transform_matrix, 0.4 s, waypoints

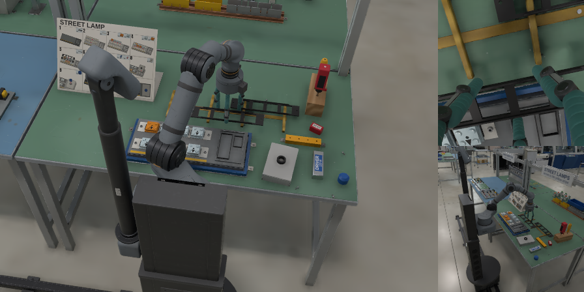R 559 -55 95, 1 -1 -100, 50 -86 1, 81. Base. Camera -783 -157 1453, 65 6 -76, 14 -99 3
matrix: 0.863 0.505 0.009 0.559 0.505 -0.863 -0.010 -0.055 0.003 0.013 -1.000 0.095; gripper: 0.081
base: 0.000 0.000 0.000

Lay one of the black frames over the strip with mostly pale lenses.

matrix: 0.866 0.500 -0.005 0.496 0.500 -0.866 -0.004 0.098 -0.006 0.001 -1.000 0.094; gripper: 0.074
